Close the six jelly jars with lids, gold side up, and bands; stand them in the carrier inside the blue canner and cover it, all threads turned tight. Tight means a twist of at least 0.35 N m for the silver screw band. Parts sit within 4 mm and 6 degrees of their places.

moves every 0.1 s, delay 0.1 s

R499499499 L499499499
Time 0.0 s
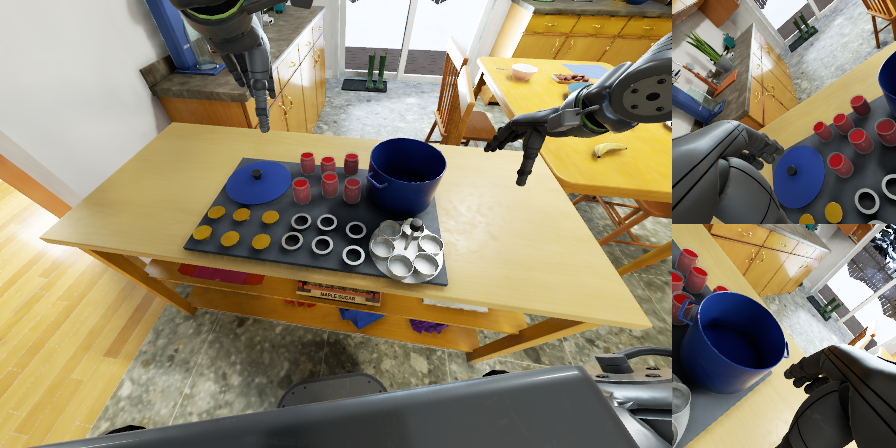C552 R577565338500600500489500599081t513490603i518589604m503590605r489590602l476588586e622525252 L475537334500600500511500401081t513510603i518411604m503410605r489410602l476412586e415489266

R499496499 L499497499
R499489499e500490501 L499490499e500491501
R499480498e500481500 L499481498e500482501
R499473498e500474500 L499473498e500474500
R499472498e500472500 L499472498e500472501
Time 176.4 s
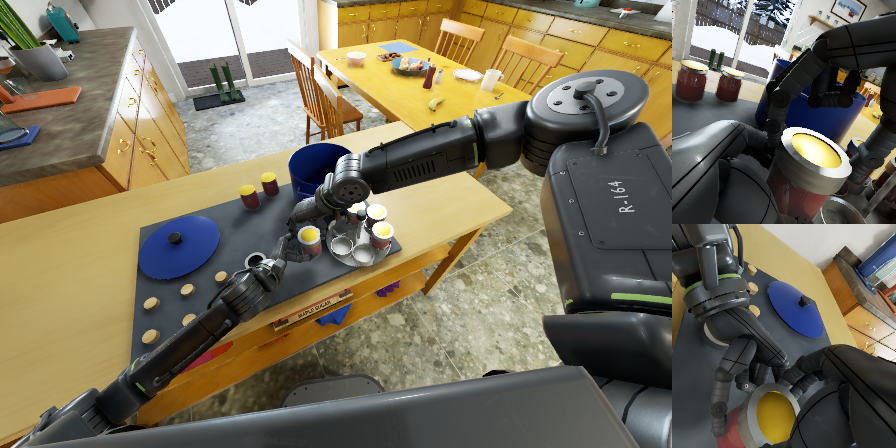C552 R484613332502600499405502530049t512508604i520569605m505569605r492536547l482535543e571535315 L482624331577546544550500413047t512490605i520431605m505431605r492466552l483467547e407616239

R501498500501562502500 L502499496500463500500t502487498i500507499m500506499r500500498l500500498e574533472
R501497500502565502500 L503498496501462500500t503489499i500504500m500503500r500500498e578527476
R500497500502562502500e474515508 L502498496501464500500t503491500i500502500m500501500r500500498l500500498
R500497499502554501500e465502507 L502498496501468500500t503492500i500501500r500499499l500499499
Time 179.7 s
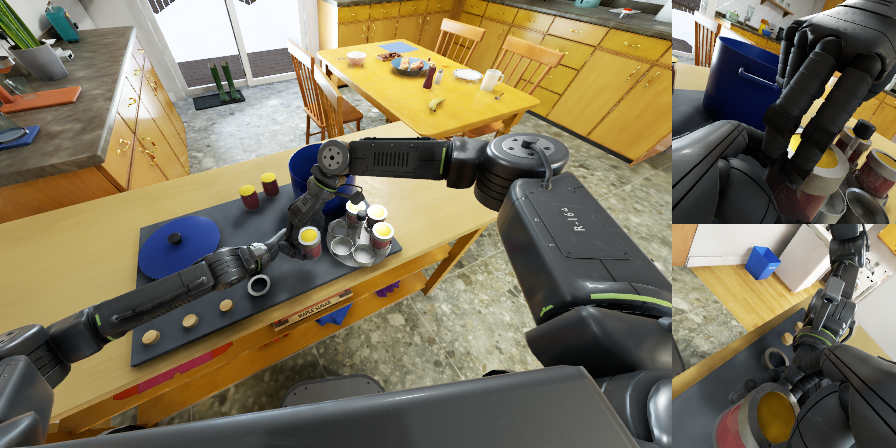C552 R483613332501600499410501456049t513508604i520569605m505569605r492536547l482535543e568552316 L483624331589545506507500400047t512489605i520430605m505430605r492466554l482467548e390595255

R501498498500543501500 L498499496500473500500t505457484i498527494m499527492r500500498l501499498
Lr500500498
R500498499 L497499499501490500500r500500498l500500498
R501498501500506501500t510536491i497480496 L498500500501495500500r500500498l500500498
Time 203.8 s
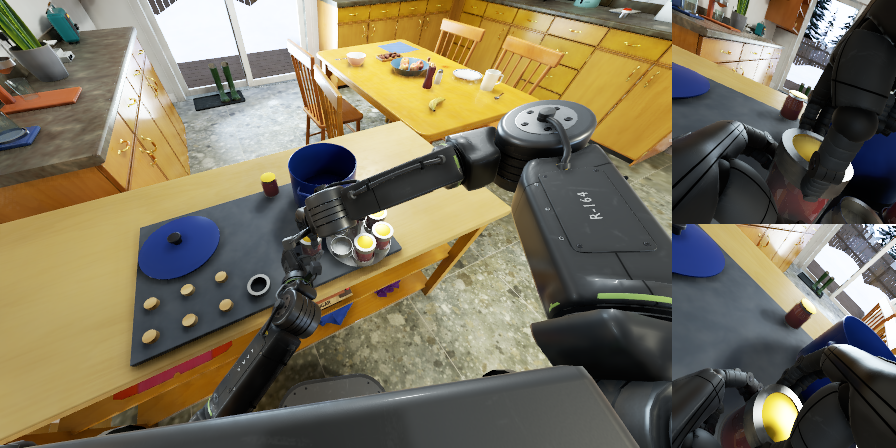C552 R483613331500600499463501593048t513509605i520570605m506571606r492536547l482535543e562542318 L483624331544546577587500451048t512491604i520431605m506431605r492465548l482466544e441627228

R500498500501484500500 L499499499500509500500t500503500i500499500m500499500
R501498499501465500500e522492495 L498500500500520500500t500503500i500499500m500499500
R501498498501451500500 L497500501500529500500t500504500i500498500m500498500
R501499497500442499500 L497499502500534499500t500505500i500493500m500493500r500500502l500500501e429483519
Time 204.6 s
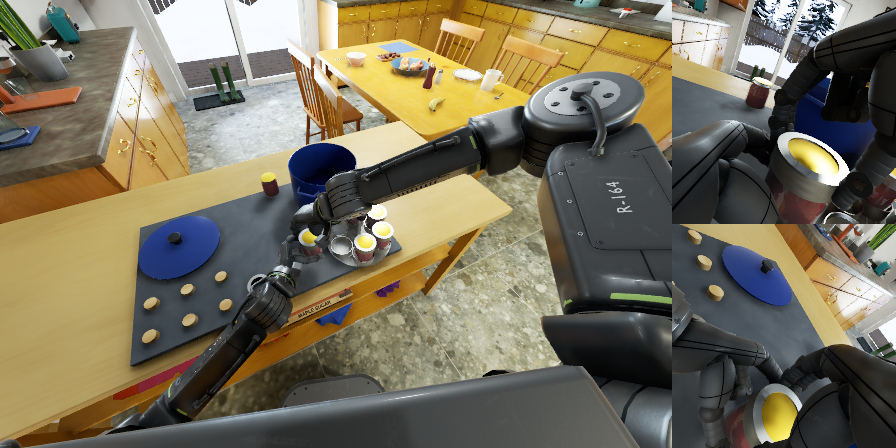C552 R484614330503600498408503539048t513509605i520570605m506571606r492536547l482535543e569532314 L483624331573545551557501418063t512498605i520423605m505423605r492466552l482467547e411619237

R499494503502457503500e515541503 L497499502500526500500
R500496501500456502500e513552504 L498499502500526500500r500500502l500500501
R502497499500459502500 L498499502500523500500t500496500i500505500m500504500l500500502
R502498498500469502500 L497499502499517500500t500495500m500505500
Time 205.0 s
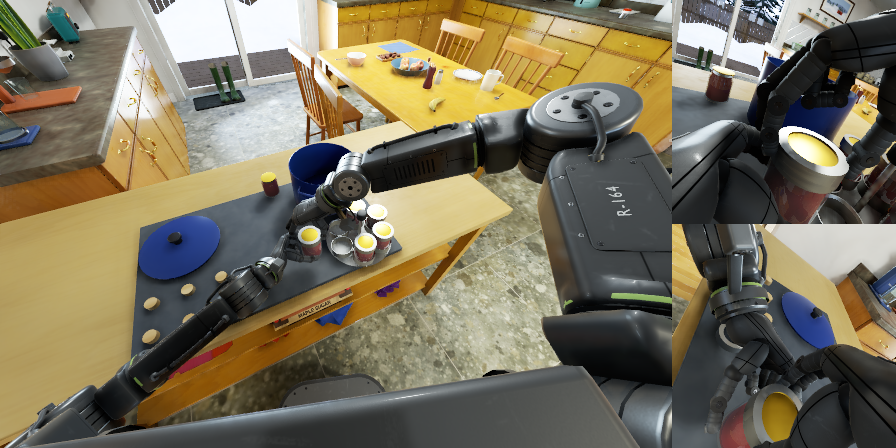C552 R484613331502600500400502494048t513509605i520570605m506571606r492536547l482535543e572544315 L483624331584545529532501405062t513498605i520423605m505423605r492466555l482467549e398608246

Li500505500m500505500l500500501
R500498498500492501500 Lt500495500i500505500m500505500
R500498498500502500500 L500499498500499500500t500496500m500504500
R500498499500517500500 L502499497500491500500t500490500i499505500m500505499l500500499
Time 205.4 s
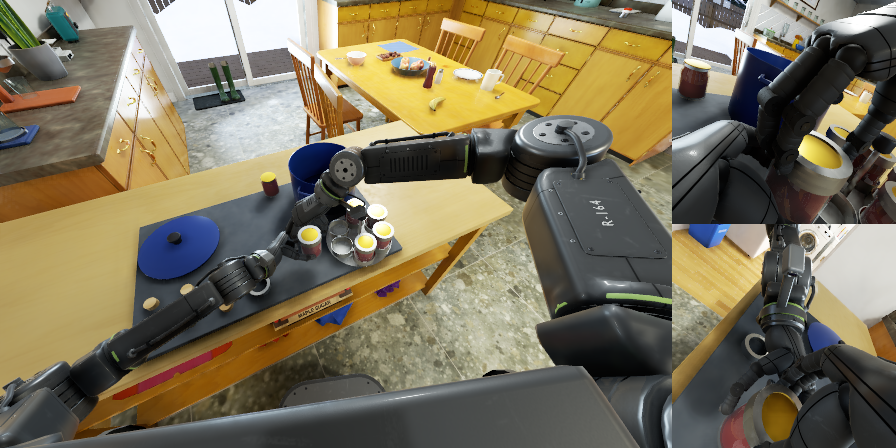C552 R484612331500600500404500473048t513509605i520570605m506571606r492536547l482535543e573548315 L482623331587545519521500402051t513493605i520429605m505429606r492466555l482467550e394603249

R500499499500531500500 L502500496500483500500t502473495i499513499m500512497r500500498l501500498
R500499499500541500500 L503500495500477500500t504459487i498521496m500520494
R500499498500545500500 L502499495501473500500t504463489i499520497m500519495r500500497l501500498e546538467
R500499497500548500500e491469498 L502499495501470500500t503468491i499519497m499518495l501500498
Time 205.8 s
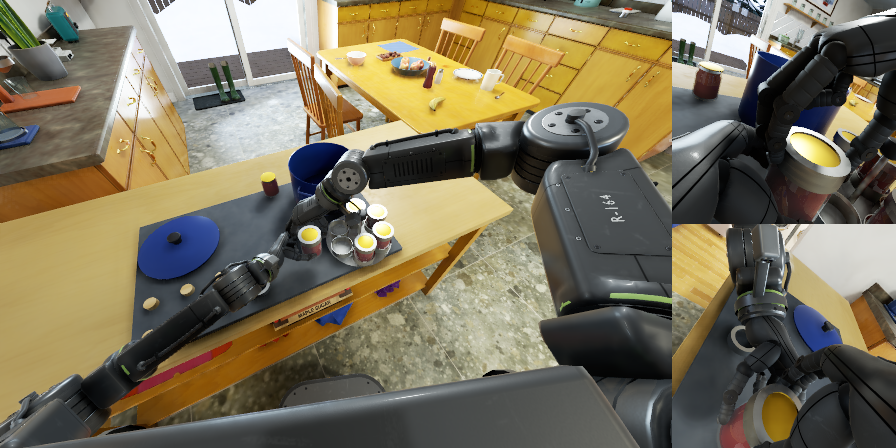C552 R484613331501600500400501504048t513509605i520570605m506571606r492536547l482535543e572538314 L483624331583546532536500407046t513489604i520430605m506430605r492466554l483467549e403613241

R500499497500552501500 L502499496501468500500t502476495i499515498m499514497r500500498
R499499499500557502500 L502499496500465500500t501485498i499510499m499510498r500500498l500500498
R499498501501563502500e489524507 L502499496500463500500t501488499i499507500m500506499r500500498l500500498e578529472
R498497502502564502500 L503498496500462500500t502490499i500504500m500504499r500500498e571521483
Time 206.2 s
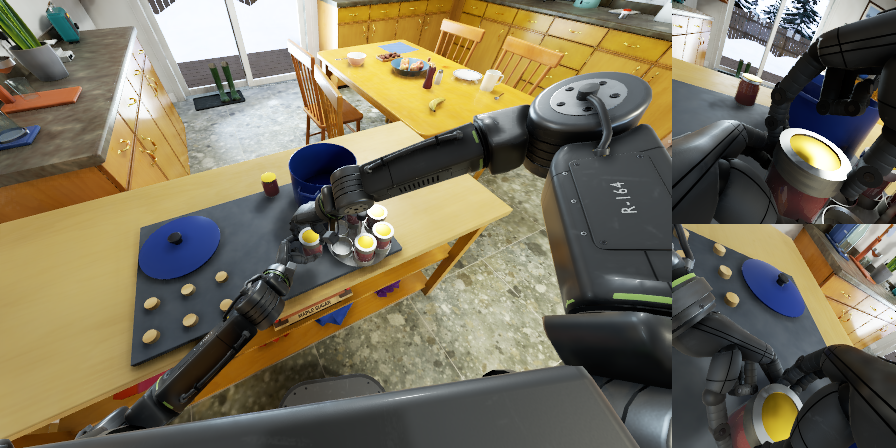C552 R484613331502600499416502554048t513509605i520570605m506571605r492536547l482535543e571539315 L483624331568546557564500423047t512492605i520432605m505432605r492466551l483467546e422623232

R498497501502560501500 L503498496500465500500t502492500i500503500m500503500r500500498l500499498e562513493
R498497500502550501500e467505507 L502498496501471500500t502493500i500502500m500502500r500499498l500499499e549508499
R499498500501533501500 L502498497501481500500t502490500i500504500m500504500
R500498500501518500500 Lt502485499i499507500m500507499l500499500
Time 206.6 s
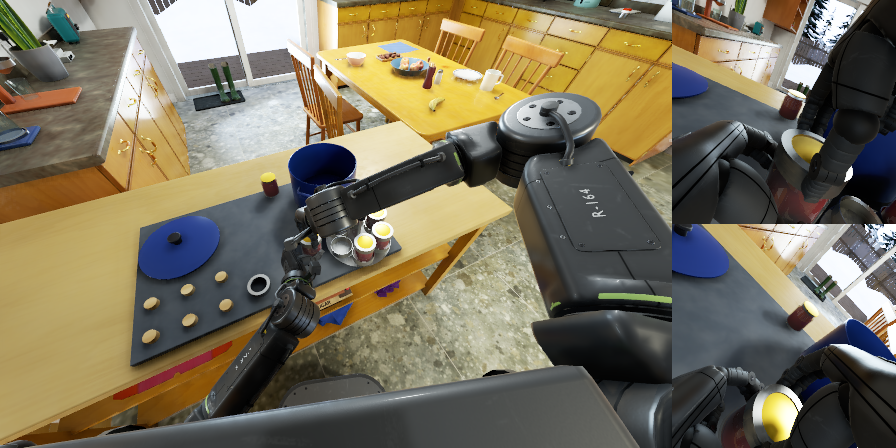C552 R483613331500600499462501592048t513509605i520570605m506571606r492536547l482535543e562542318 L483624331544546577587500450049t512492605i520431606m505431606r492466549l482466544e439627230

Lt502478497i499511499m500511498r499499499l500499499
Lt503475495i499514498m500513497
Lt503477496i499513498
Lt503480496i499511498m499511497r500499499
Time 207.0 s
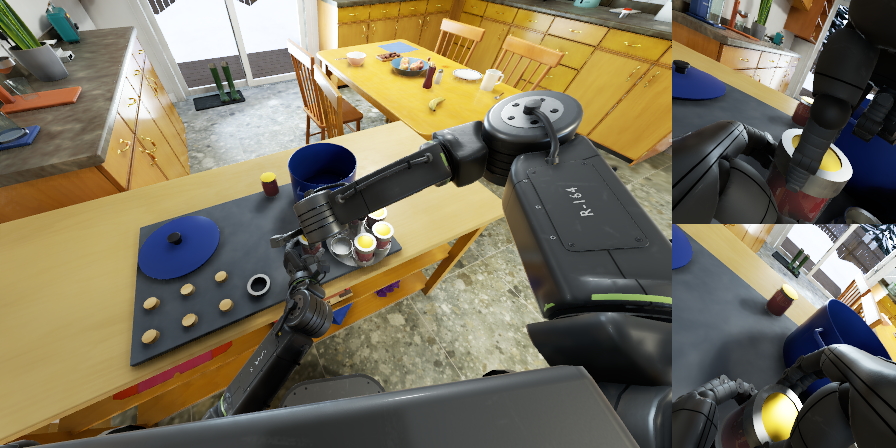C552 R483613331500600500471500596048t513509605i520569605m506571606r492536547l482535543e560541318 L483624331540545580589501455047t512490605i520431606m506431606r491465548l482465544e441627230

Lt502484498i499509499m499509498
Lt502487499i499507500m499507499
R500499499501499500500t504536490i498482497m499480495 Lt501494500i500503500m500503500
R500499499500497500500 L500500499500501500500t500499500i501500500m501500500r500501500
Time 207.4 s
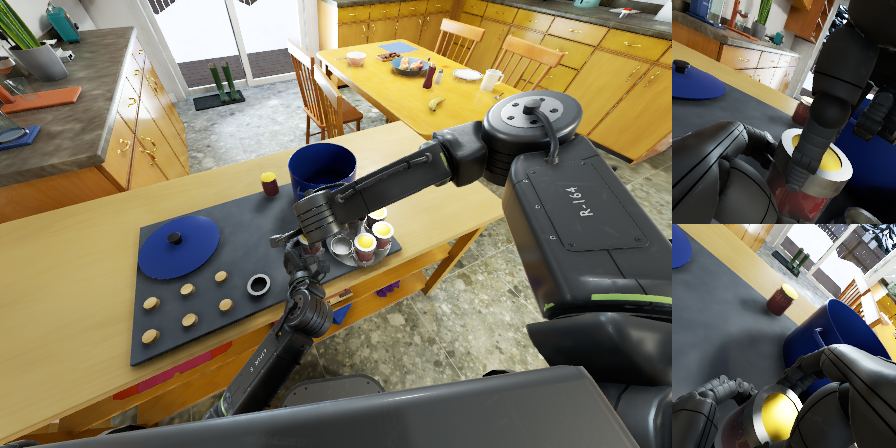C552 R483613331500600500471500596048t513509605i520569605m506571606r492536547l482535543e560541318 L483624331540545580589501455048t513491605i520431606m505431606r491464548l482465543e441627230

R500499499500484500500 L499500499500509499500t500501500i500499500m501499500
R500499499500468500500e523494496 L497500500499519499500t500501500i500498500m500498500
R500499498500449500500t503537489i498481497e531488493 L496499501500530500500t500502500i500498500m500498500
R501499497500435500500e527478491 L496499502500538500500t500505500i500496500m500496500r500500501
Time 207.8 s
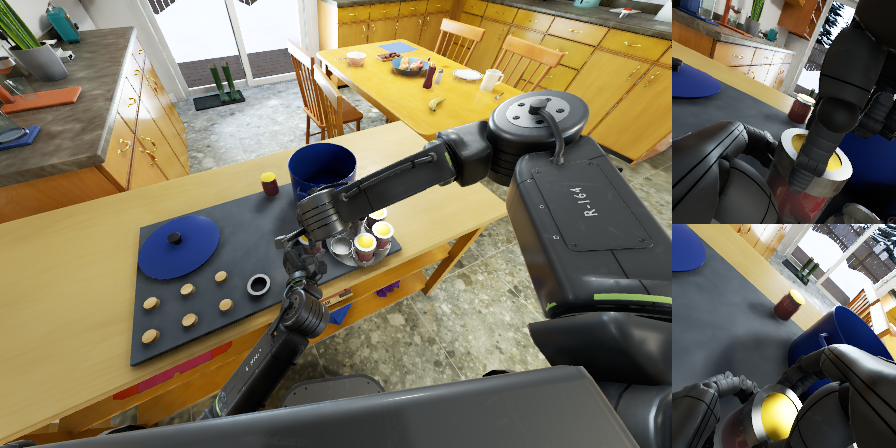C552 R483613331501600500454501589048t514509605i520570605m505570606r492536547l482535543e565540317 L483624331548546575584500446052t513493605i520428606m506428606r492465548l482465543e432626230

R501498498500434501500 L496499502500538500500t500507500i500495500m500494500r500501503l500501503
R501497499500441502500t502538488m500480494 L495498502500534500500t500505500m500496500
R501495501501451503500e497476495 L496498502500529500500t500502500r500501506
R499495502501456503500e504507500 L497498501500526500500l501502503
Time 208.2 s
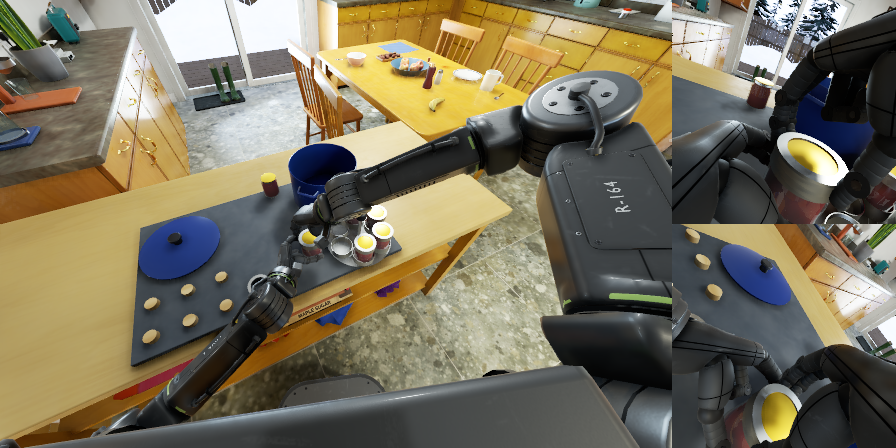C552 R484614330502600499409503541048t515509605i520570605m505570606r492536547l482535543e569532314 L483624331572545552558500419063t513499605i520424606m506423606r492466550l482466546e411618237

R499495502501453502500e517547503 L498499502500528500500t500499500
R500497501500446501500e515569505 L498500503500532500500
R502498499499440501500t501538489 L498500504499535500500r500500501l500500501
R503498498499438502500 L497499504499536500500
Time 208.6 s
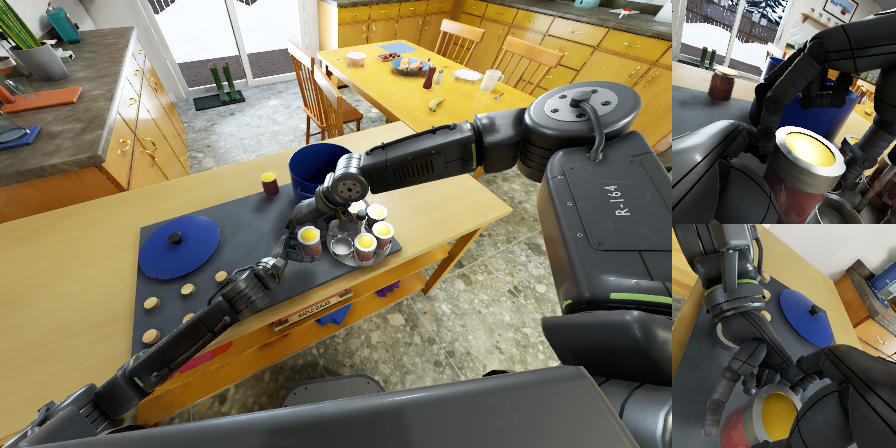C552 R483613332503600501400503493048t515509605i520570605m505570605r492536547l482535543e572546316 L483624331585545527531500405062t513498605i520423606m506423606r492467555l482468548e396606248

R501497497499444503500 L494498504499531500500t500497500i500503500m499504500l500499502
R500497497499460503500 L493498504500521500500t500491500i500509500m499510500
R500497498500477502500e485507503 L493498503t500489500i500511500m500512500
R501498498 Lt500489500i500511500m500511500
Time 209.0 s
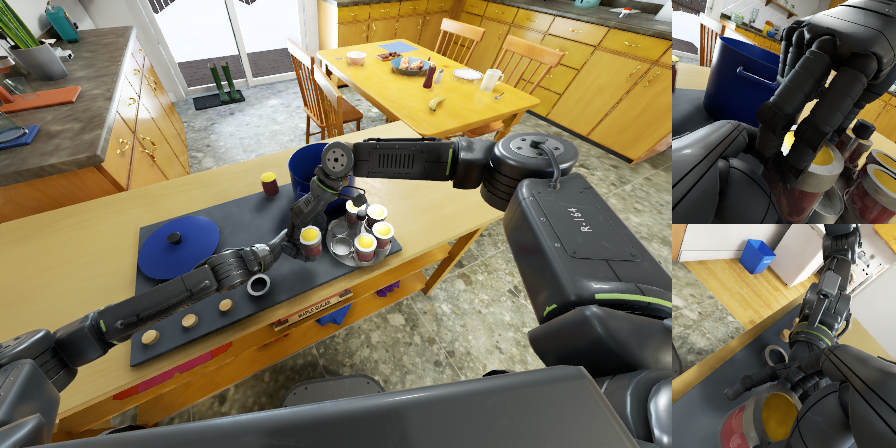C552 R484613331500600500419500442048t514509605i520570605m505571605r492536547l482535543e567555316 L483624331589545500500500400052t513493605i520429606m505429606r492467555l482467550e388589261

R501499498501503500500 L500499498500499500500t500497500i499501500m500502499
R501499499500520499500 L503499496500489500500t501478497i498508499m500510497r500499499l500500498
R501499499500537499500e520486496 L503499495500480500500t503461490i498516497m499518494r500500497
R501499499500549500500 L502499495500472500500t505455484i498522495m499523492l501500498e532562450
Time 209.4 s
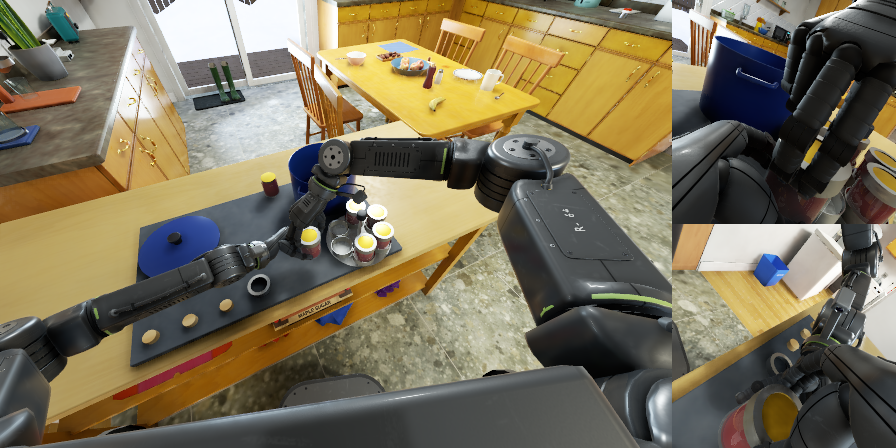C552 R484613331500600500416500446048t513509605i520570605m505571605r492536547l482535543e569554316 L483624331589545502503500400047t512491605i520431606m505431606r492466555l482467549e389594257

R500498498500548501500 L499499495500471500500r500500498l501500498e535555453
R500498498500534502500t501537489 L497499497501478500500t505456483i498526494m500526491r500500498
L497499499501486500500r500500498l500500498
Lt504457483r500500498l500500498
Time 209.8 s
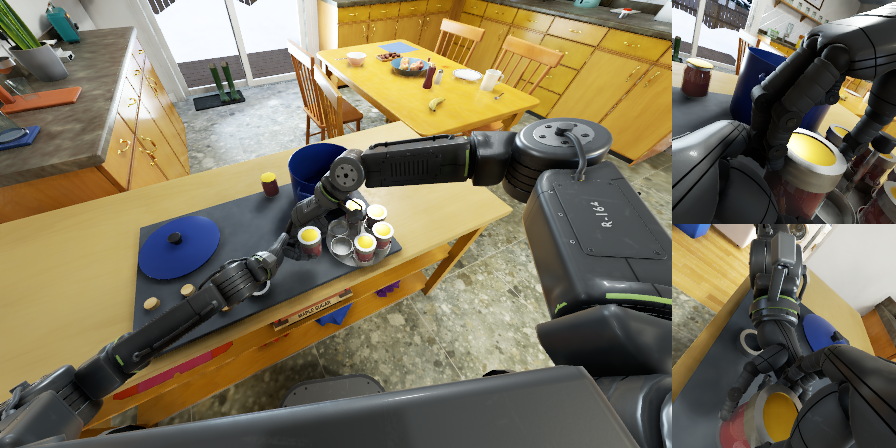C552 R483613331500600500401500488048t509510604i521569605m506572605r492536547l482535543e574547315 L483624331586546525528500404045t513489605i520431606m505430606r492466552l483467547e397608246

Rt508535490i498482497
Rt510534491 Lt504459484i498525494r500500498l500500498
Rt511533491i497483497 Lt504460486i498524495m500525492r500500498
R501498499500505500500t511533492m498479495 L500499497500497500500t504461487i498523495m500524492l500499498
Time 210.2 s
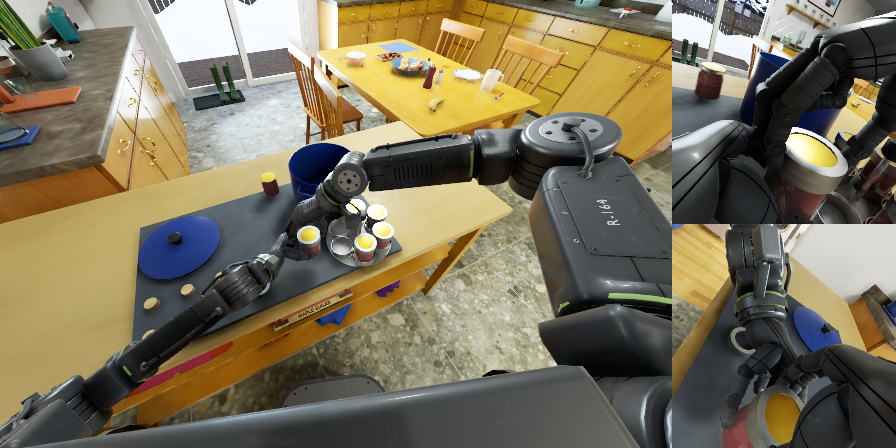C552 R483613331499600500400499492048t508510604i522569605m507572605r492536547l482535543e574546315 L483624331585545528531500405045t512489604i520431606m505430606r492467550l482467545e398609245

R501498500500517499500i497484498m498480495e498480499 L501499497500490500500r500499498
R501498500500524500500t510533492 L501499497500486500500t505462487i498522495
R501498500500521500500t511533492 L500499497501487500500l500499499
L499499497501491500500
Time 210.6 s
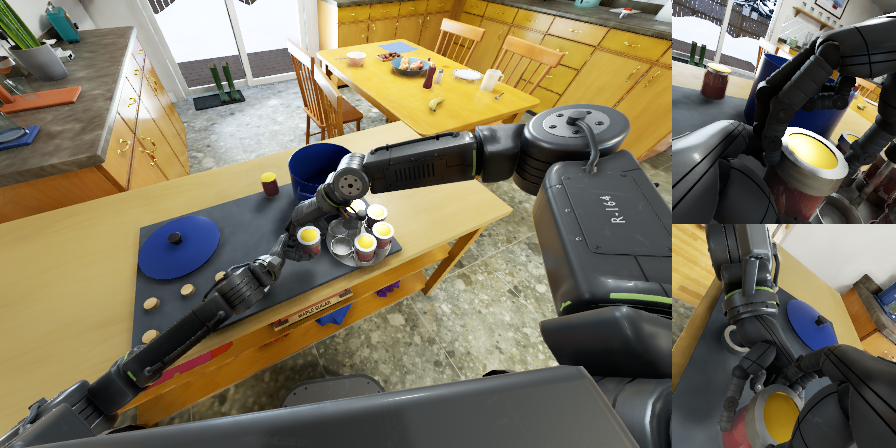C552 R483613331500600500400500506048t508510604i522569605m507572605r492536547l482535543e574541314 L483624331582546533538499408045t510488604i521431606m506430606r492466548l482466543e403612242

Rt515533492m497480495 Lt507461487i496523495m498526492r499499500
Lt508460486i496524494m497526491l500499500
Rt517532492i495485498
R501498501t518533491 Lt509459485m498527490r500499499
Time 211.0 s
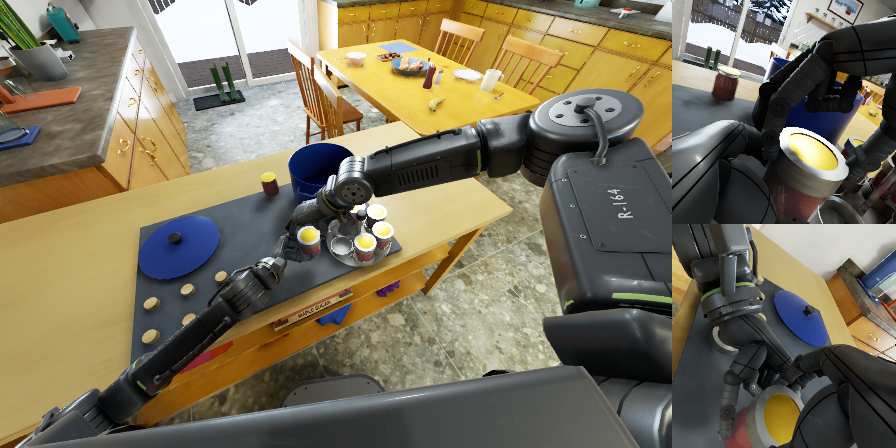C552 R483613331499600499401499512048t507510604i523568605m508572605r492536547l482535543e573540314 L483624331581546537542499409045t510488604i521431606m505430606r491465547l482465543e404613241

hold
Rt518535490i495483497m496479495
R501498501501500499500t518539487i495481496m496477493 L500500499500499500500t506473494i498516498m500517496
R501499502501493499500 L499500499500503500500t501495500i500503500m500503500
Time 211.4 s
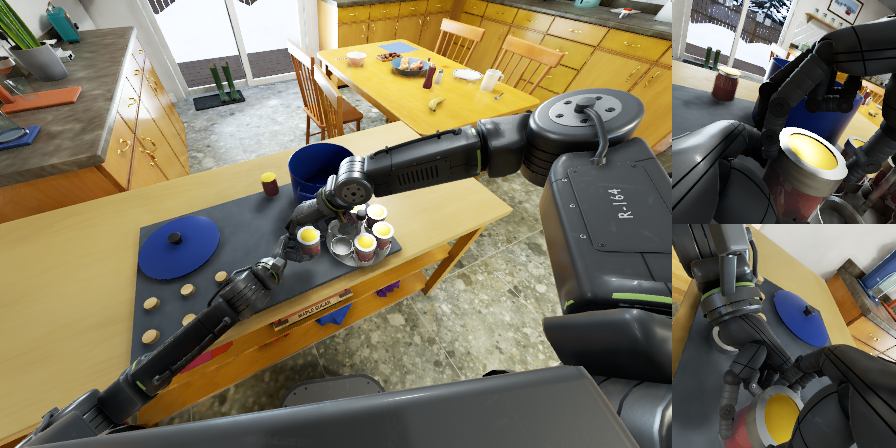C552 R483613330499600500401499512048t509509604i521568606m507572605r492536547l482535543e573540315 L483624331581546537541499409045t510488604i521431606m505430606r491464547l482465543e403613241

R501499502501488499500 L499500500500506500500t500501500i500499500m500499500r500500501
R502499501500489499500t512540486i497479496 Lt500502500i500498500m499499500
Rt500540487m501480495 Lt500501500i500497500m499498500
Rt492537489m502483496 Lt500501500i500497500m500497500
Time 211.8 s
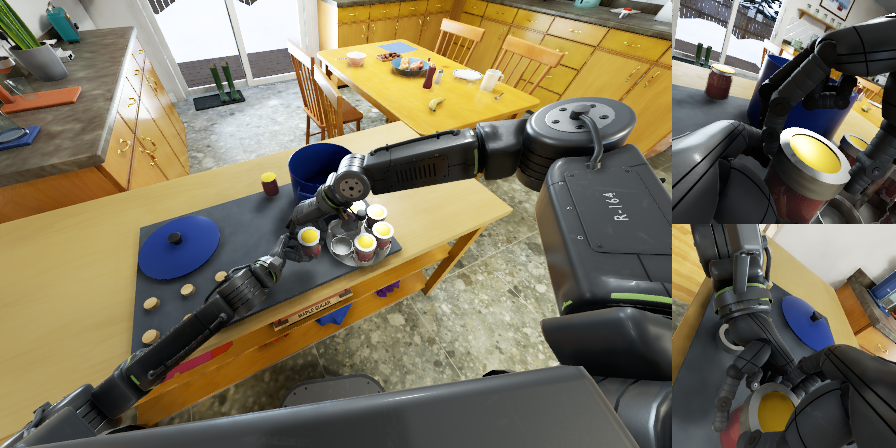C552 R483613331500600500400500501044t530512604i517570605m502567604r492536547l482535543e574543315 L483624331583546532536499407051t510493604i521429606m505428606r492464548l482465543e401611243

Rt488535490i501479496m503484496 L500498499501500500500t501506499i499493499m500493499r500500501l500501502
Rt487534491i501480497m503484496 Lt502510500i499490500m500490499
R500498499t488533491i501481497m503484495 L500499499t503510500i499493500m500493499r500502505l501502504
Rt491533491i500482497 Lt502504501i500498500m500498500r500501504l500501502
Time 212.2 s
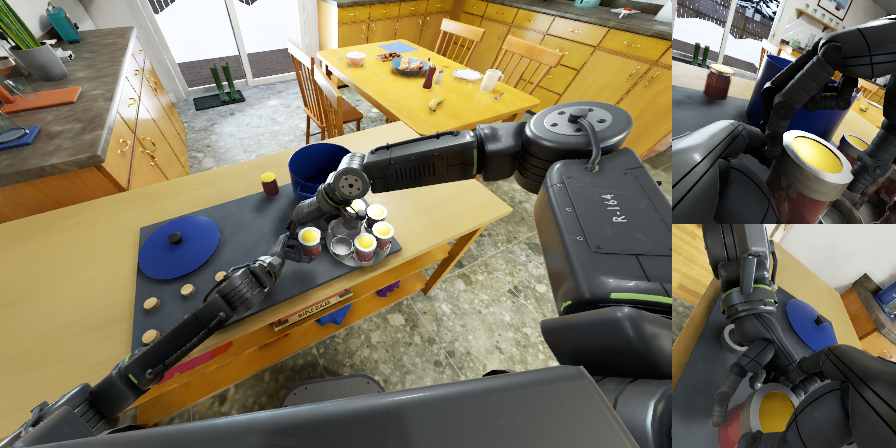C552 R484613331500600500400500500047t521510605i519570605m504569606r492536547l482535543e574543315 L482624331583545532536500407067t511500604i520420606m505420606r492464549l481465545e401611243

R502498500 L498498499t501499500m501502499r500501502
R507498502500501500500t498535490m500481495 L492495498r500500502l500500501
R512498504500504500500 L483491503t500497500m500501500
R515498505500511500500e508489496 L470489516500498501500
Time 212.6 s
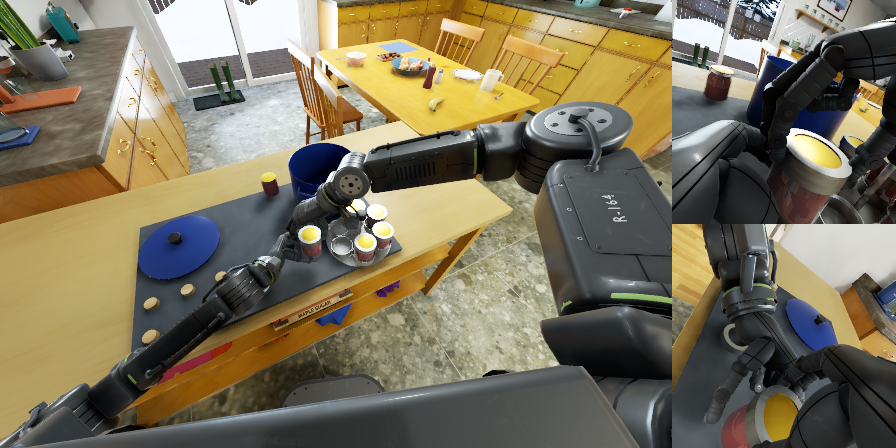C552 R484613332500600500400500500048t513509605i520569605m505571605r492536547l482535543e575543314 L481623331583545532536500407068t513501604i520421606m506421605r492466552l482466547e399610242

R514498505501518499500 L462489532500496501500r500500502l500500501
R512498504501523499500 L456492547499494501500l500500501
R511498503500524500500 L455494557499493501500r500500502l500500501e490479533
R510498502500525500500 L455496563499491502500l500500501e495481537
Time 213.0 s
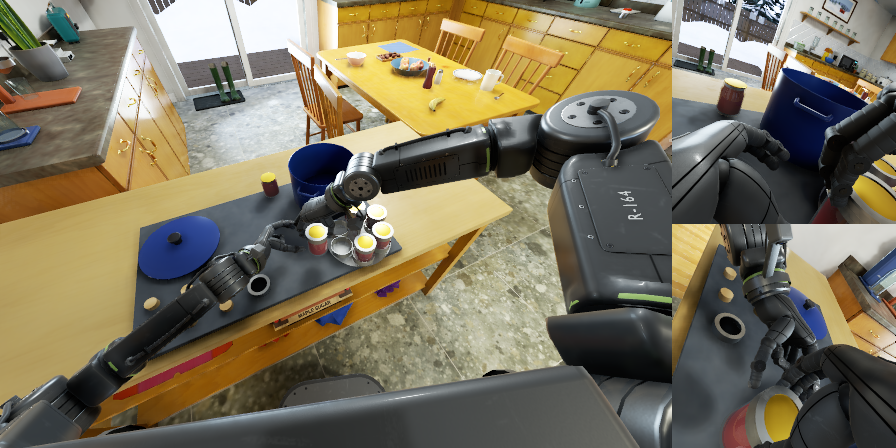C552 R489613334501600500402501518048t513510605i520569605m505571605r492536547l482535543e577537313 L470621341582546535539499408067t513500604i520421606m505421606r492466554l482467548e394604248

R510497502500525500500 L456496565500491502500e499482539
R510497502500526500500 L457497566500490502500i499500500e503483539
R509497502500526500500 L457496566500490502500l501501501e507483540
R509497502500526500500 L457497565499490502500
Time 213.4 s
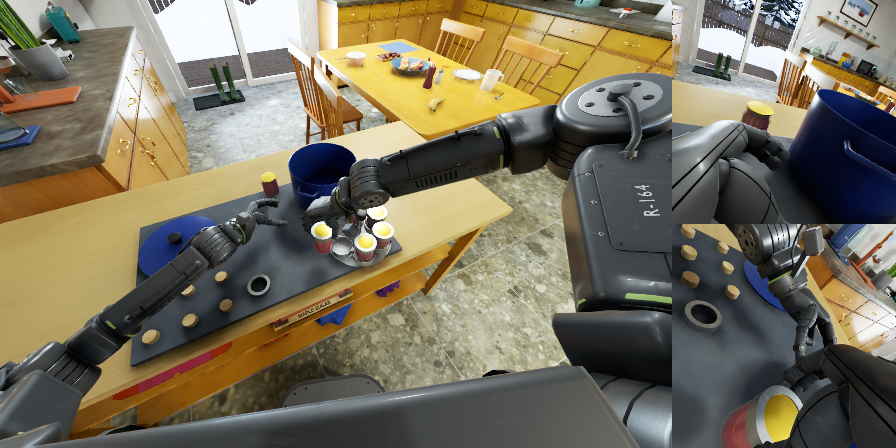C552 R492613334501600500410501543048t513510605i520569605m505571605r492536547l482535543e579536312 L457620361578547542547499412067t513500604i520421606m505421606r492466555l481467549e394598260

R509497502501526500500 L457497565499491502500
R509498502501526500500 L459498563499492502500
R509497502501526500500 L463498557500493502500
R509498502501525500500 L471499545
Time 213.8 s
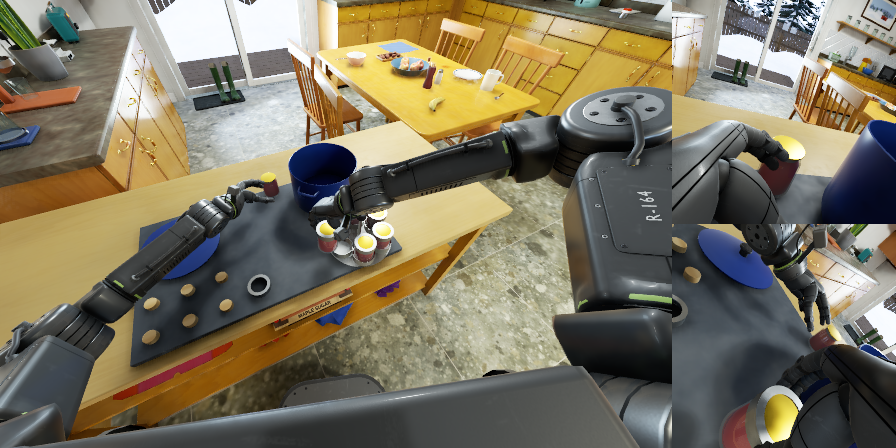C552 R494612335501600500425501566048t513510605i520569605m505571605r492536547l482535543e581539311 L444620382573549547555499416067t513500604i520421606m505421606r492466556l482467550e398591273

R510497502501525500500e499505501 L479499531
R510498502500525500500e495503502 L489499516500498501500
R510498502500526500500e492502503 L494499507
R509499502500526500500
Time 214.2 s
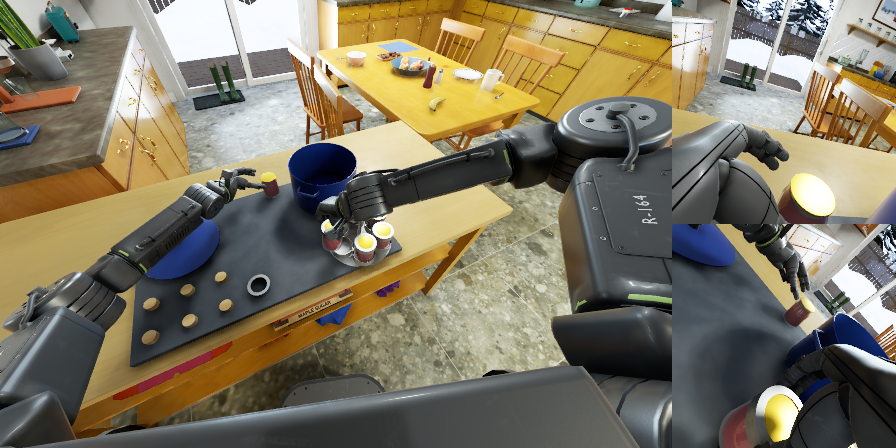C552 R497612336501600500445501584048t513510605i520569605m505571605r492536547l482535543e580540312 L437619392571550550558500418067t513500604i520421606m505421606r492466556l482467550e400587279

R509500502501525500500
R510501502501525499500
R511503502500523499500
R510507502500517499500
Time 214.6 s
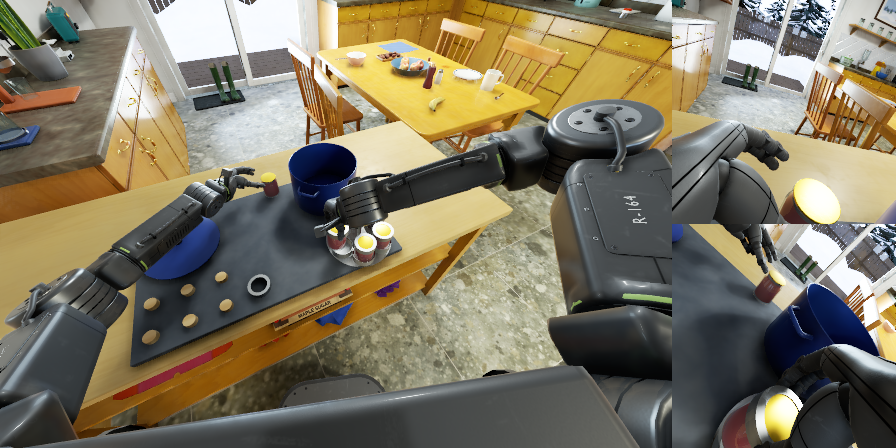C552 R500613337501600500470501595048t513510605i520569605m505571605r492536547l482535543e578542313 L437620392571550550558500419067t513500604i520421606m505421606r492466556l482467550e400587279

R508509502500511500500
R505507501
hold
hold
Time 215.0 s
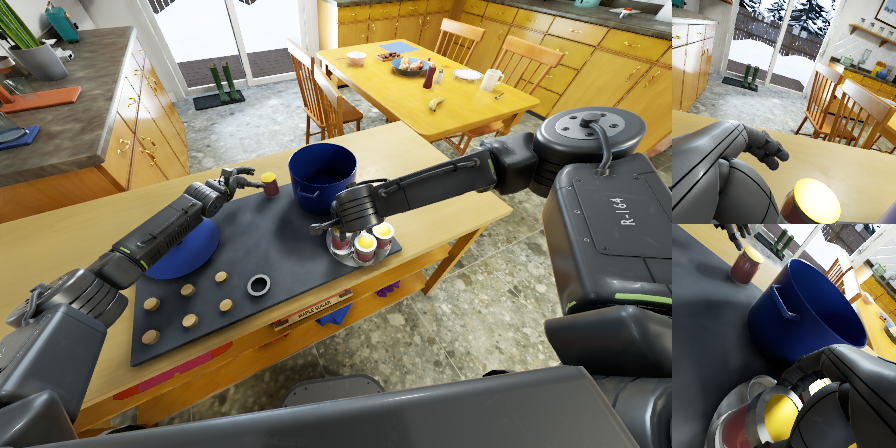C552 R502615338501600499482501598048t513510605i520569605m505571605r492536547l482535543e578545313 L437620392571550550558500419067t513500604i520421606m505421606r492466556l482467550e400587279

hold
hold
R500502499500500498500t501534491i498484498
R500506499500500496500t501531492i499485498m500482495
R500512499t501529493i499486498m500483495e488502504
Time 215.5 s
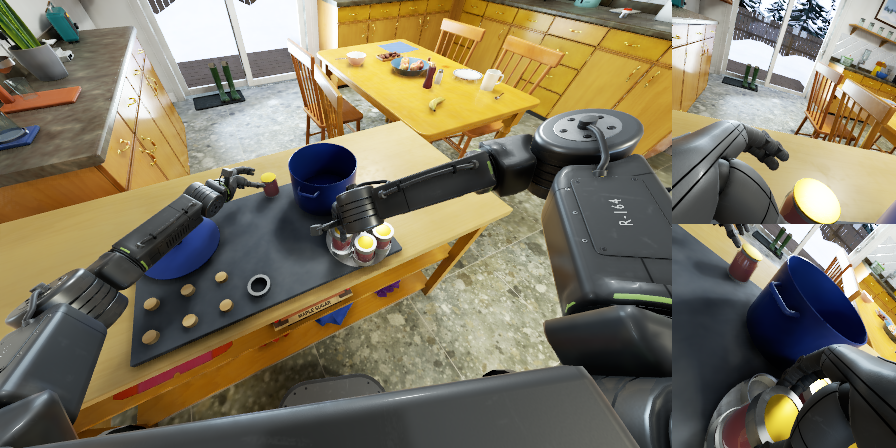C552 R502616338502600499482501598048t513509605i520569605m505571605r492536547l482535543e577545314 L437620392571550550558500419067t513500604i520421606m505421606r492466556l482467550e400587279

R500516499500500497500t501528494m500484496e491507503
R500515499t500527494i498487498e494507502 Le501499502
R501513499t500521497i499491499m500488498e495507502
R501507499500499500500t500507500i500497500m500496500e497503501
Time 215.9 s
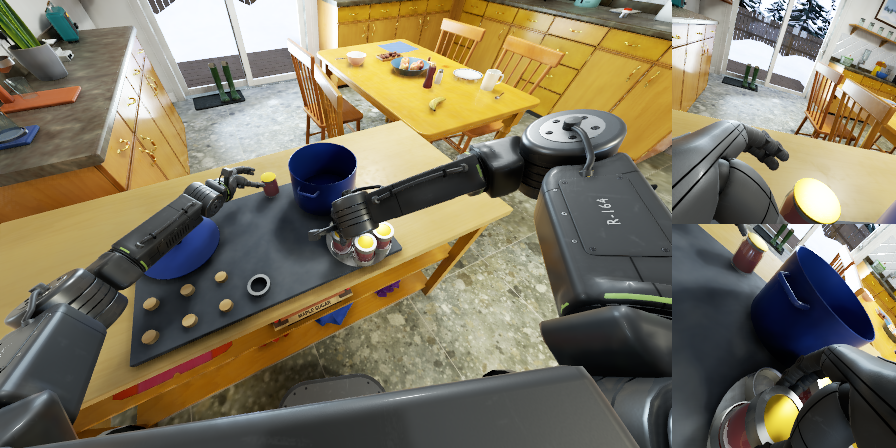C552 R503620338505600499482502598048t512509604i520569605m505571605r492536547l482535543e575546314 L437619392571550550558500419067t513500604i520421606m505421606r492466556l482467550e400586279

Rt501500500i500501500m500501500e500503500
Rt501499500i500502500m500501500
Rt500499500i500502500m500502500
Rt500498500i500502500m500502500
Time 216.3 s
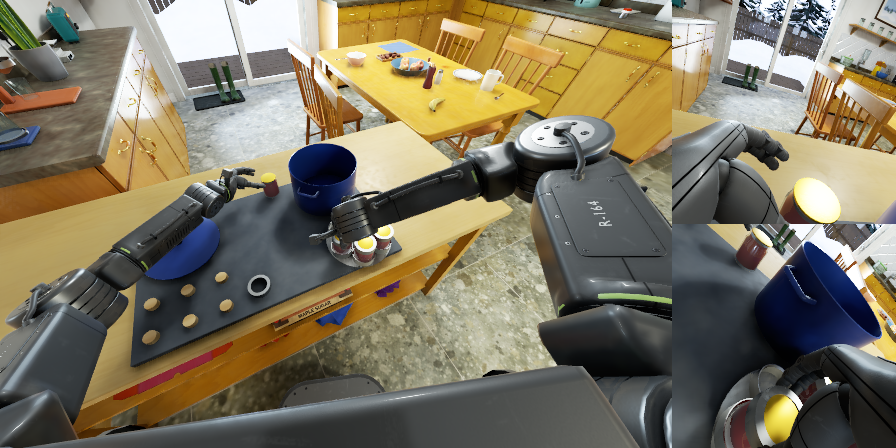C552 R503622338505600499481502598053t513507605i520571605m505573606r492536547l482535543e575547315 L437620392571550550558500419067t513500604i520421606m505421606r492466556l482467550e400587279

Rt500494499i500505500m500505500r500499501l500499501
Rt500493499i500506500m500506499l500499503
Rt500496500i500503500m500504500r500498505
Rt500499500m500500499r500499504l501498503
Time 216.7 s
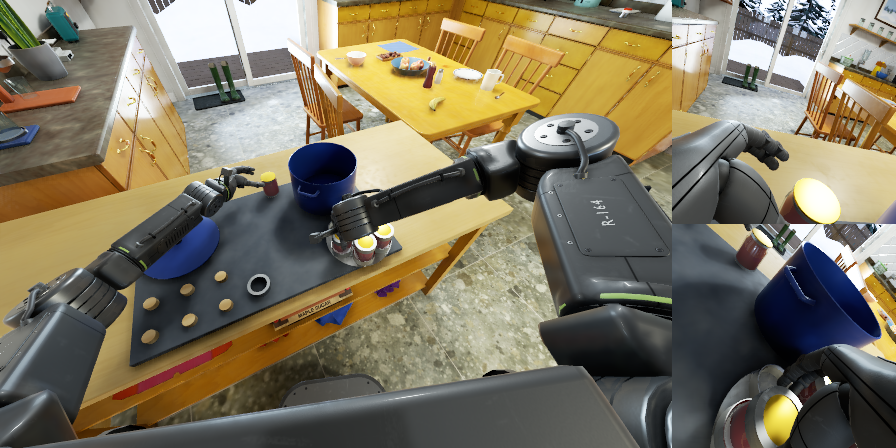C552 R503622338505600499481502598064t513501604i520576605m505578605r492535548l482534545e575547315 L437619392571550550558500419067t513500604i520421606m505421606r492466556l482467550e400587279

Rt500502500m500497500l501499504
R500498499t500502500r500500502
R500493499
R498486497500499500500t500498500i500502500m500502500r500500502
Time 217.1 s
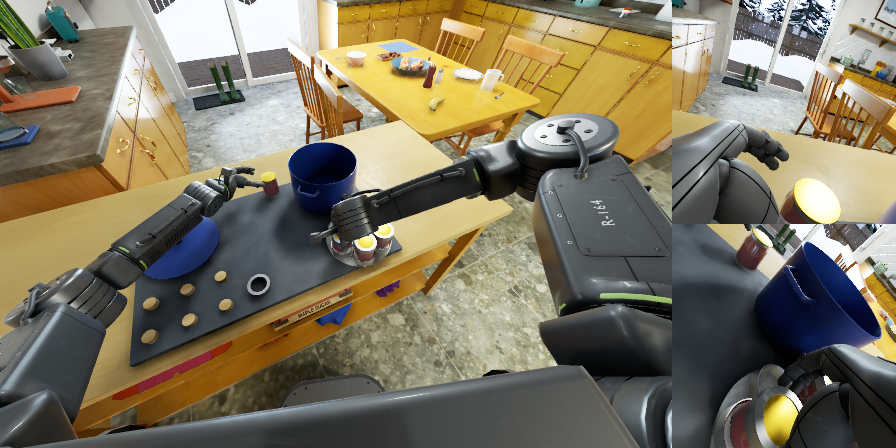C552 R503621338505600499481502598061t513502604i520576605m505576605r492534552l482533549e575547315 L437619392571550550558500419067t513500604i520421606m505421606r492466556l482467550e400587279

R489480493500496500500l500500501
R480478488500491500500r500500502
R471485484500485501500r500500502e484491504
R467494481500480501500e482495505
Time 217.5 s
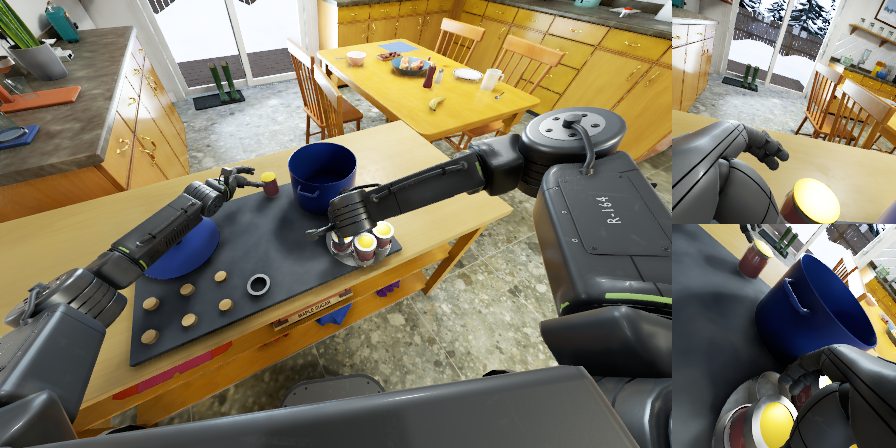C552 R499616336506600499477502597065t513501604i520578605m505578605r492534554l482533550e573544315 L437619392571550550558500419067t513500604i520421606m505421606r492466556l482467550e400587279

R465503480500477501500e481502505
R465508479499475501500e481505505
R465510480499475502500e480507504
R465510480499475502500e480506504 Le501499502
